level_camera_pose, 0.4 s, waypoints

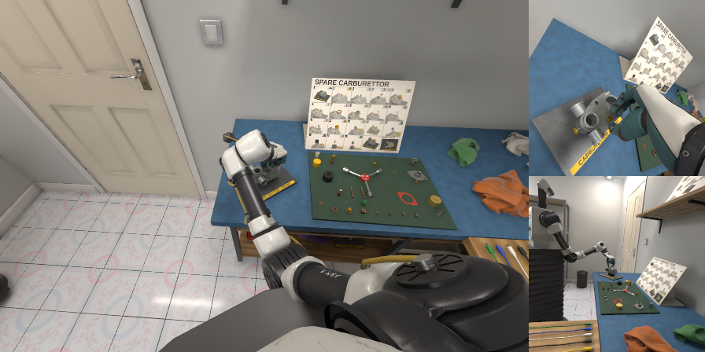R 20 573 531, 2 100 4, 50 -5 87, 17, tips 15 31 124, 24 63 125, 6 63 125, -10 40 66, -21 39 59. Base. Head -26 49. Camera 694, 0 76 65, 100 0 0
R505643383502600504550495587017t500500500i500500500m500500500r500500500l500500500 B500500500 E500500

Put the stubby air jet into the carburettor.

R508640382501600504538496592025t500496500i500504500m500504500 E501500
